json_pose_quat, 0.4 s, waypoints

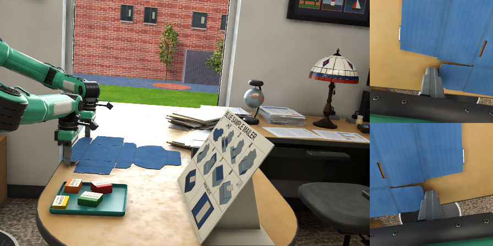R 489 -163 17, 0 0 -100, -12 -99 0, 0. L 536 191 14, 0 0 -100, -13 -99 0, 0. Base. Camera 628 -1559 502, 19 96 -22, 98 -17 9
{"right": {"position": [0.489, -0.163, 0.017], "rotation": [0.001, -0.998, 0.060, 0.003], "gripper": 0.000}, "left": {"position": [0.536, 0.191, 0.014], "rotation": [0.002, -0.998, 0.065, 0.000], "gripper": 0.000}, "base": [0.000, 0.000, 0.000]}

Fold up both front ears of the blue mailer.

{"right": {"position": [0.492, -0.149, 0.037]}, "left": {"position": [0.533, 0.176, 0.034], "rotation": [0.000, -0.998, 0.061, 0.000]}, "base": [0.000, 0.001, 0.000]}
